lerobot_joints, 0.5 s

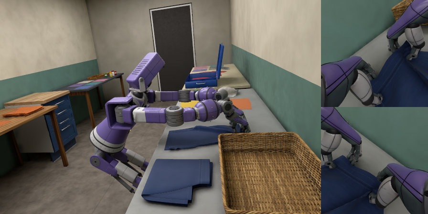R joints 125 16 -88 48 -98 56 -158, 743 -57 16, -8 10 -99, 96 26 -5, 17, tips 17 36 121, 20 65 124, 4 71 124, -13 71 121. L joints 119 18 -74 52 69 -60 21, 743 68 17, -5 -10 -99, -97 26 2, 43, tips 14 -18 124, 21 -76 125, 5 -76 126, -13 -75 122. Torso joints 255. Base. Camera 612 -1372 608, -23 93 -28, 97 21 -12
{"right_j1.pos": 124.9, "right_j2.pos": 15.6, "right_j3.pos": -87.9, "right_j4.pos": 48.3, "right_j5.pos": -97.9, "right_j6.pos": 55.6, "right_j7.pos": -158.4, "right_grip.pos": 18, "right_thumb_x.pos": 16.6, "right_thumb_y.pos": 36.2, "right_thumb_z.pos": 120.8, "right_index_x.pos": 20.5, "right_index_y.pos": 65.3, "right_index_z.pos": 123.5, "right_middle_x.pos": 4.0, "right_middle_y.pos": 71.4, "right_middle_z.pos": 124.0, "right_ring_x.pos": -12.9, "right_ring_y.pos": 71.3, "right_ring_z.pos": 121.4, "left_j1.pos": 118.8, "left_j2.pos": 17.8, "left_j3.pos": -73.8, "left_j4.pos": 52.4, "left_j5.pos": 69.4, "left_j6.pos": -60.3, "left_j7.pos": 21.2, "left_grip.pos": 45, "left_thumb_x.pos": 14.4, "left_thumb_y.pos": -17.9, "left_thumb_z.pos": 123.9, "left_index_x.pos": 20.9, "left_index_y.pos": -75.6, "left_index_z.pos": 125.2, "left_middle_x.pos": 4.5, "left_middle_y.pos": -76.4, "left_middle_z.pos": 125.5, "left_ring_x.pos": -12.8, "left_ring_y.pos": -75.2, "left_ring_z.pos": 121.9, "t1.pos": 254.6, "forward.pos": 0.0, "left.pos": 0.0, "turn_left.pos": 0.0}

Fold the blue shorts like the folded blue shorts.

{"right_j1.pos": 124.6, "right_j2.pos": 17.3, "right_j3.pos": -88.4, "right_j4.pos": 51.4, "right_j5.pos": -98.6, "right_j6.pos": 55.6, "right_j7.pos": -156.5, "right_grip.pos": 11, "right_thumb_x.pos": 16.0, "right_thumb_y.pos": 39.3, "right_thumb_z.pos": 121.0, "right_index_x.pos": 20.5, "right_index_y.pos": 60.0, "right_index_z.pos": 123.2, "right_middle_x.pos": 3.9, "right_middle_y.pos": 64.4, "right_middle_z.pos": 123.7, "right_ring_x.pos": -12.9, "right_ring_y.pos": 63.3, "right_ring_z.pos": 121.4, "left_j1.pos": 117.9, "left_j2.pos": 19.5, "left_j3.pos": -74.0, "left_j4.pos": 55.6, "left_j5.pos": 68.5, "left_j6.pos": -60.3, "left_j7.pos": 23.1, "left_grip.pos": 32, "left_thumb_x.pos": 15.0, "left_thumb_y.pos": -23.2, "left_thumb_z.pos": 124.3, "left_index_x.pos": 20.9, "left_index_y.pos": -67.2, "left_index_z.pos": 125.2, "left_middle_x.pos": 3.6, "left_middle_y.pos": -68.1, "left_middle_z.pos": 125.1, "left_ring_x.pos": -12.8, "left_ring_y.pos": -67.0, "left_ring_z.pos": 121.9, "t1.pos": 254.4, "forward.pos": -0.1, "left.pos": -0.2, "turn_left.pos": 0.0}
